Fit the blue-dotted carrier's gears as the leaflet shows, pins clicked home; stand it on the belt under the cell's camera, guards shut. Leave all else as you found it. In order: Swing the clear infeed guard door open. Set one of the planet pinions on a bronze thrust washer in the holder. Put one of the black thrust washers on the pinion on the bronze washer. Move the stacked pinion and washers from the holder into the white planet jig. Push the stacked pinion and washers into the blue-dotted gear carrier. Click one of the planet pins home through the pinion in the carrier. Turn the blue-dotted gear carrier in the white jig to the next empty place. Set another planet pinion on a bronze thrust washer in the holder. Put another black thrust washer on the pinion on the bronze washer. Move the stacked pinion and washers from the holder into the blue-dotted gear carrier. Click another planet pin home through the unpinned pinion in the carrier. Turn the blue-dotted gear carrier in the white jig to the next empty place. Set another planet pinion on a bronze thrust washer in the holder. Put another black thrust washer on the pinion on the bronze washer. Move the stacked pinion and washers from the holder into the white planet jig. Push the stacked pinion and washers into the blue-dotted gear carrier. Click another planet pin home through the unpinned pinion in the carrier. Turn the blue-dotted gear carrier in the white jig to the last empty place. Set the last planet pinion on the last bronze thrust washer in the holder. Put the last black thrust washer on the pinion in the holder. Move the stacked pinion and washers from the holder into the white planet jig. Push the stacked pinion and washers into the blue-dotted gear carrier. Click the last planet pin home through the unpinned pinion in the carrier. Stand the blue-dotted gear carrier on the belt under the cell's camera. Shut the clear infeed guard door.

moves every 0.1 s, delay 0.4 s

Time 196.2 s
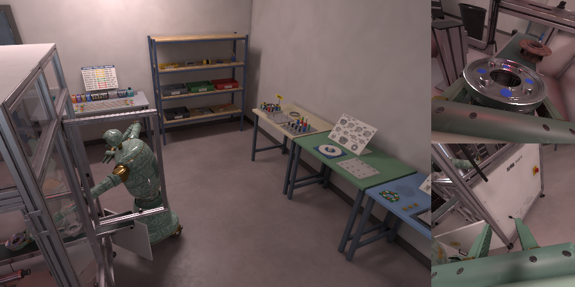C529 R233841762470539413409516539044e296783854 L159861546424530442439500579099e262811599

L501498503
L501500504500500500500
L503500503
L504497503500500500500
L503495502
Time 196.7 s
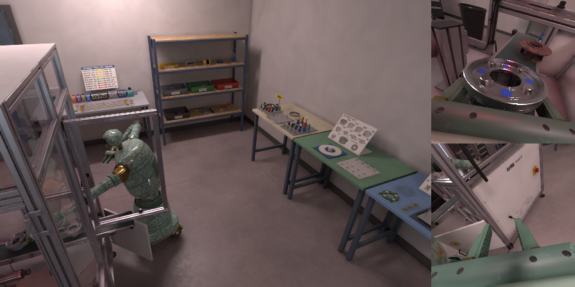C529 R233841762470539413409516539044e296783854 L159862547424530442439501579099e262812599

hold
hold
hold
L502496501
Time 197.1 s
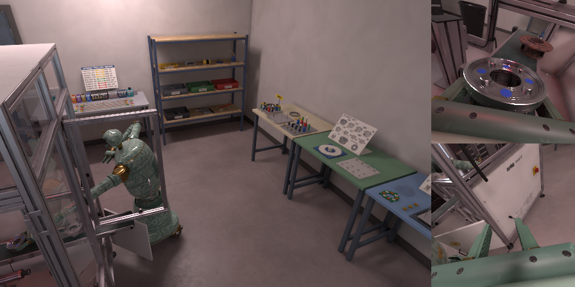C529 R233841762470539413409516539044e296783854 L160864548425531442439500579099e262813600

L502498501
hold
hold
L502501501501500499510
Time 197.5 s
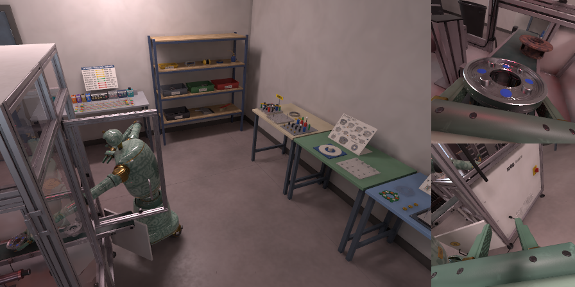C529 R233841762470539413409516539044e296783854 L160864548425531442439500579099e262813600

L502501501502500498508
L503502502502500497500
L503500502502500498500
L503501502502500497500
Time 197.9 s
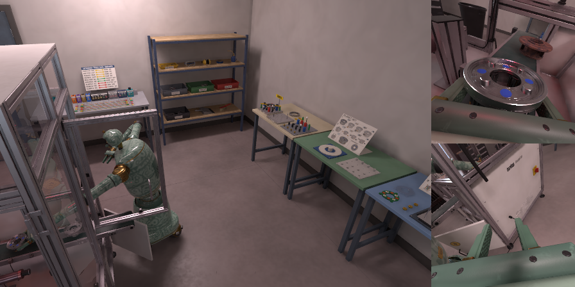C529 R234841762470539413409516539044e296783854 L160864548425530442439500579099e262814600

L503500501502500497500
L503500501502500497500
L503500502503500497500
L503500502
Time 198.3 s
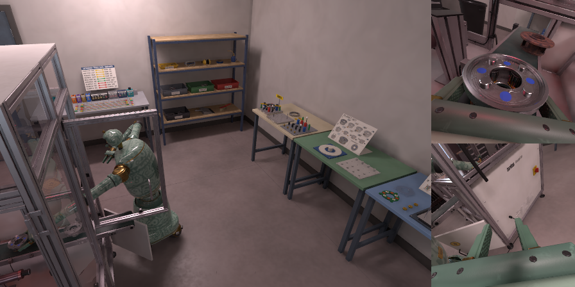C529 R234841762470539413409516539044e296783854 L161866548425533442439500579109e262813600

L503500502502500498500
L502499502501500498500
hold
hold
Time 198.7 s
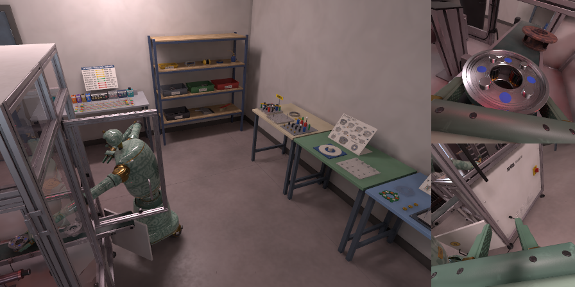C529 R234841762470539413409516539044e296783854 L161868549427538444439500579109e262812600

hold
hold
L502499502
L505499504
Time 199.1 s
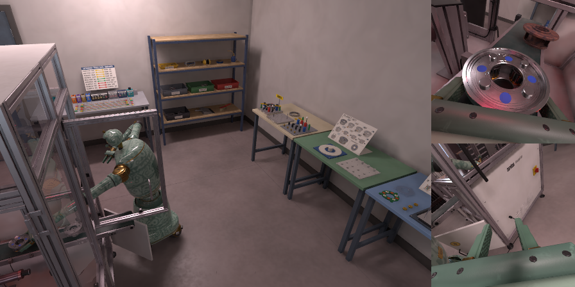C529 R234841762470539413409516539044e296783854 L162869549427540444439500579108e262811600

L508499507500500500503
L510499507
L511499507
L514496509
L516493512
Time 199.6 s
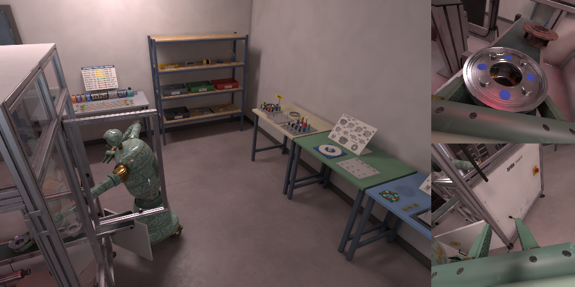C529 R234840762470539413409516539044e296783854 L163869550427540444439500579107e263811599

L517490512
L516485512
L513473511
L510462510
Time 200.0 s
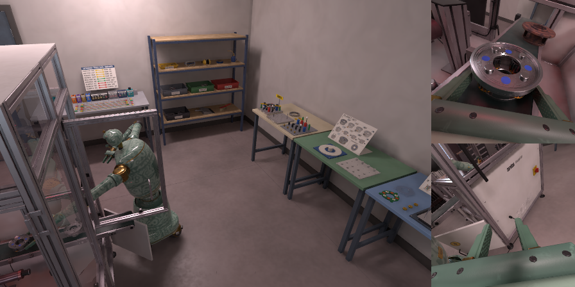C529 R234841762470539413409516539044e296783854 L168868554428540444439500579110e268808594

L506454511500499499500
L502452512500498499500e510477495
L499450514500497500500e506477498
L498449516501497500500
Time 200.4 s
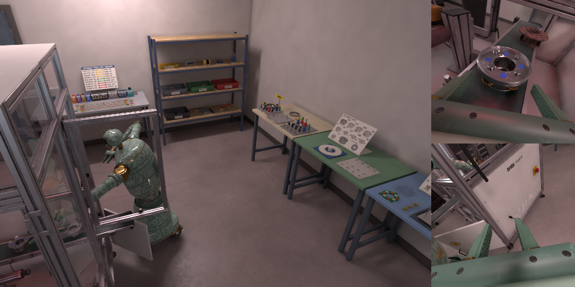C529 R234840762470539413409516539044e296783854 L174859559427540444439500579110e276803588

L498447517501497499500
L497447517500497499500
L497448516500497500500
L497451515500497500500e494480506
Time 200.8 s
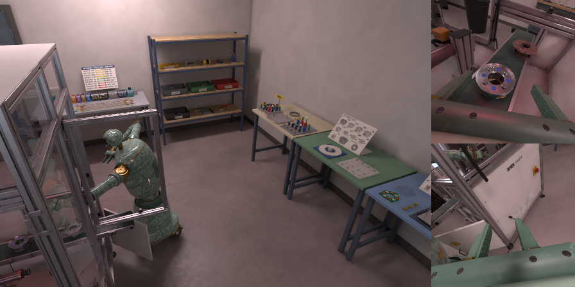C529 R234840762470539413409516539044e296783854 L175838565429540442437500577110e281794586

L499469509
hold
L500499500
hold
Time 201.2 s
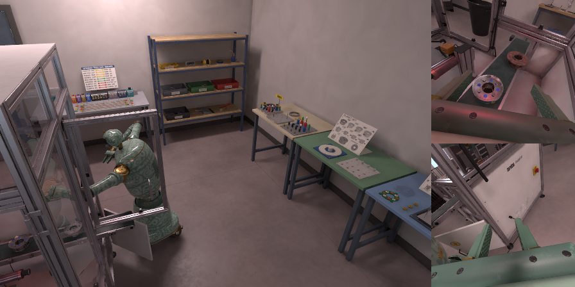C529 R234841762470539413409516539044e296783854 L174816572432541439434500575110e281786587

hold
hold
L500500499
L500502499
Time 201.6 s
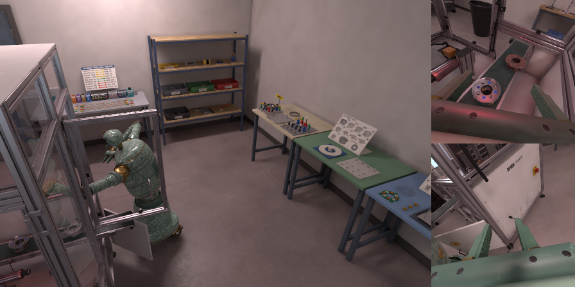C529 R234840762470539413409516539044e296783854 L174811574433541439433500574110e280783588

hold
hold
hold
B498499500
B493498500
